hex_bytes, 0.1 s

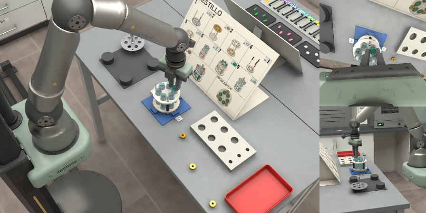R 52 1036 845, 0 100 0, 84 0 -55, 18. Base. Camera 2004, 0 81 59, 100 0 0

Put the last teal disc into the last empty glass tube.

7FC7FA81A800800800DEF800800800
